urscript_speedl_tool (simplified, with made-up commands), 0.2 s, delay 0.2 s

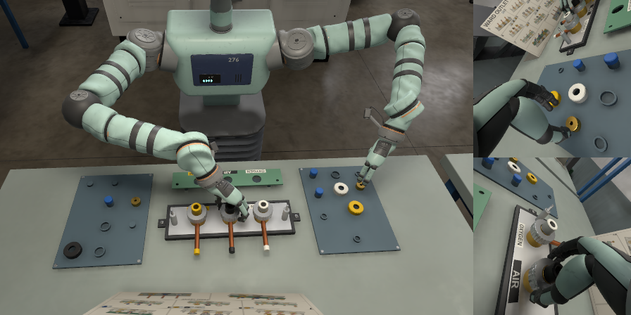R 1 718 446, -2 100 0, 85 1 -53, 54, tips 13 6 105, 20 72 105, 5 72 106. L 376 705 560, -1 100 0, 51 1 86, 38, tips 13 -14 105, 20 -65 106, 6 -64 105. Base. Camera 771, 2 75 66, 100 -2 0

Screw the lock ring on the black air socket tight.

right: speedl(in_tool([0.003, 0.000, -0.001, -0.01, 0.01, -1.97]), a=5)
right: rq_move(86)
right: set_thumb([0.000, 0.000, 0.000])
right: set_index([0.000, 0.000, 0.000])
right: set_middle([0.000, 0.000, 0.000])
left: speedl(in_tool([0.000, 0.000, 0.000, 0.00, 0.00, 0.00]), a=5)
left: rq_move(136)
left: set_thumb([0.000, 0.000, 0.000])
left: set_index([0.000, 0.000, 0.000])
left: set_middle([0.000, 0.000, 0.000])
set_base([0.000, 0.000, 0.00])
